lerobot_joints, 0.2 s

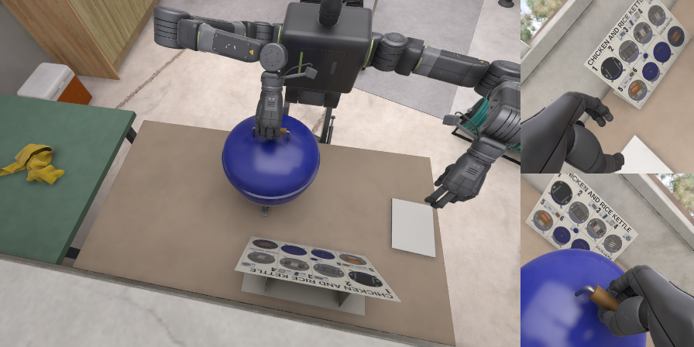R joints 133 42 -101 130 85 -80 84, 388 -109 321, -2 -1 -100, 100 8 -2, 0, tips 17 43 123, 23 52 124, 4 47 121, -12 48 120, -27 61 109. L joints 103 75 -79 101 93 -71 5, 494 369 302, 0 -1 -100, -93 37 0, 49, tips 15 -15 125, 24 -79 126, 6 -79 126, -10 -40 66, -21 -39 60. Torso joints 245. Base. Camera 858 -40 973, -44 -12 -89, -20 98 -3
{"right_j1.pos": 132.6, "right_j2.pos": 42.4, "right_j3.pos": -100.7, "right_j4.pos": 130.3, "right_j5.pos": 85.0, "right_j6.pos": -79.6, "right_j7.pos": 84.1, "right_grip.pos": 0, "right_thumb_x.pos": 16.5, "right_thumb_y.pos": 42.9, "right_thumb_z.pos": 122.7, "right_index_x.pos": 22.9, "right_index_y.pos": 52.2, "right_index_z.pos": 124.1, "right_middle_x.pos": 4.2, "right_middle_y.pos": 46.9, "right_middle_z.pos": 121.3, "right_ring_x.pos": -11.8, "right_ring_y.pos": 47.8, "right_ring_z.pos": 120.2, "right_little_x.pos": -26.5, "right_little_y.pos": 60.8, "right_little_z.pos": 109.2, "left_j1.pos": 103.2, "left_j2.pos": 75.0, "left_j3.pos": -79.4, "left_j4.pos": 100.7, "left_j5.pos": 92.9, "left_j6.pos": -70.8, "left_j7.pos": 5.1, "left_grip.pos": 51, "left_thumb_x.pos": 15.2, "left_thumb_y.pos": -14.9, "left_thumb_z.pos": 124.9, "left_index_x.pos": 24.0, "left_index_y.pos": -78.8, "left_index_z.pos": 125.6, "left_middle_x.pos": 6.4, "left_middle_y.pos": -79.0, "left_middle_z.pos": 125.8, "left_ring_x.pos": -9.7, "left_ring_y.pos": -40.3, "left_ring_z.pos": 65.8, "left_little_x.pos": -21.2, "left_little_y.pos": -38.6, "left_little_z.pos": 59.5, "t1.pos": 244.9, "forward.pos": 0.0, "left.pos": 0.0, "turn_left.pos": 0.0}

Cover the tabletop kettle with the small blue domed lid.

{"right_j1.pos": 131.4, "right_j2.pos": 42.2, "right_j3.pos": -101.4, "right_j4.pos": 130.8, "right_j5.pos": 83.1, "right_j6.pos": -79.1, "right_j7.pos": 85.0, "right_grip.pos": 0, "right_thumb_x.pos": 18.3, "right_thumb_y.pos": 64.1, "right_thumb_z.pos": 113.4, "right_index_x.pos": 19.3, "right_index_y.pos": 34.7, "right_index_z.pos": 116.0, "right_middle_x.pos": 4.3, "right_middle_y.pos": 46.6, "right_middle_z.pos": 121.3, "right_ring_x.pos": -11.5, "right_ring_y.pos": 44.1, "right_ring_z.pos": 118.4, "right_little_x.pos": -25.9, "right_little_y.pos": 60.1, "right_little_z.pos": 109.0, "left_j1.pos": 103.2, "left_j2.pos": 75.0, "left_j3.pos": -79.4, "left_j4.pos": 100.8, "left_j5.pos": 92.9, "left_j6.pos": -70.8, "left_j7.pos": 5.1, "left_grip.pos": 50, "left_thumb_x.pos": 15.2, "left_thumb_y.pos": -15.2, "left_thumb_z.pos": 124.9, "left_index_x.pos": 24.0, "left_index_y.pos": -79.0, "left_index_z.pos": 125.7, "left_middle_x.pos": 6.4, "left_middle_y.pos": -78.4, "left_middle_z.pos": 125.3, "left_ring_x.pos": -9.8, "left_ring_y.pos": -39.7, "left_ring_z.pos": 65.1, "left_little_x.pos": -20.5, "left_little_y.pos": -38.5, "left_little_z.pos": 58.7, "t1.pos": 245.0, "forward.pos": 0.0, "left.pos": 0.1, "turn_left.pos": 0.0}
